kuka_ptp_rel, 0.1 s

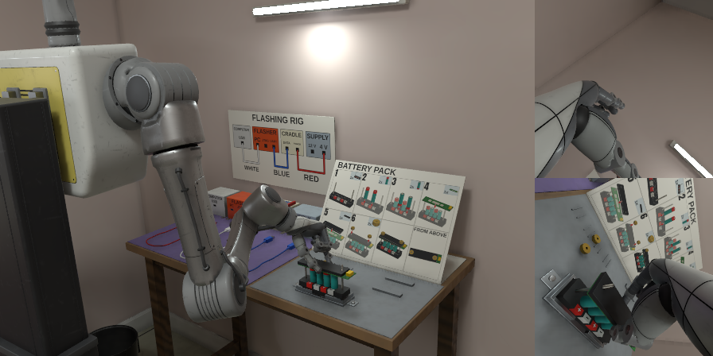R joints -5 16 -25 111 -32 -80 24, 475 -333 86, -4 -52 -85, 99 -11 2, 21, tips 14 24 134, 17 75 135, 7 48 68, -11 47 60. L joints -4 46 2 141 -28 -38 145, 514 352 608, 81 -56 17, -47 -80 -36, 104, tips 9 10 133, 25 -112 135, 7 -113 135, -11 -113 131. Torso joints 890. Base. Camera -581 -920 662, 79 56 -27, 56 -82 -6

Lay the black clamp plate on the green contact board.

R: PTP_REL {A1 0.02, A2 0.00, A3 0.01, A4 0.17, A5 0.02, A6 -0.14, A7 -0.10}
R: GRIP(6.0)
R: SET_thumb({thumb_x -0.5, thumb_y -1.4, thumb_z 0.9})
R: SET_index({index_x -0.5, index_y 1.7, index_z 0.4})
L: PTP_REL {A1 -0.05, A2 0.00, A3 0.03, A4 0.03, A5 0.00, A6 0.01, A7 0.01}
